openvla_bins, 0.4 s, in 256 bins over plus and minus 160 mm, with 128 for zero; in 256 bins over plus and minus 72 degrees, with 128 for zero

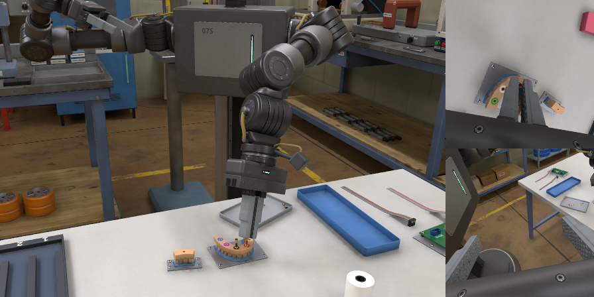R -272 -316 1180, 89 46 -2, -15 26 -95, 110. L 45 146 790, -15 98 -9, -78 -17 -60, 5. Camera 480, 0 -93 -37

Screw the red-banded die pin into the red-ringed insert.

128 128 128 128 128 128 255 128 128 128 128 132 128 29
